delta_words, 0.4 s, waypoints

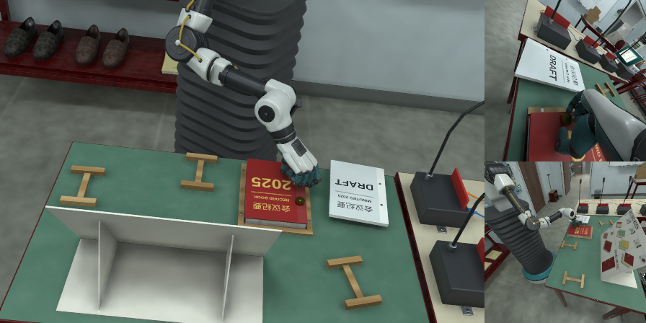R 251 968 1034, -1 100 0, 82 1 -58, 17, tips 17 24 106, 17 69 107, 6 44 74, -10 41 66, -22 39 59. Base. Camera 991, 7 66 75, 99 -11 0

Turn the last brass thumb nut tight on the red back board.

R right 2 near 1 tipaway 1 ccw 38i499499500m500500500r500500499l500500500 B500500500
